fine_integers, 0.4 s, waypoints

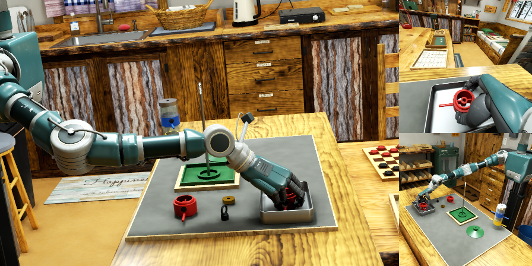R 786 -239 42, 23 42 -88, 87 -49 -1, 49, tips 15 14 124, 24 78 125, 6 79 125, -10 42 56, -22 42 51. Base. Camera 790 -1610 644, -13 95 -30, 99 11 -10
78570,-23949,4220,-24385,-14169,-6104,4926,1491,1449,12428,2384,7837,12513,606,7913,12509,-1040,4205,5620,-2193,4185,5137,0,0,0

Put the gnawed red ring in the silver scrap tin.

78583,-23971,3848,-24390,-14150,-6005,5413,1516,1125,12448,2408,8117,12523,613,8190,12526,-1040,4105,5620,-2147,4168,5144,-5,3,0
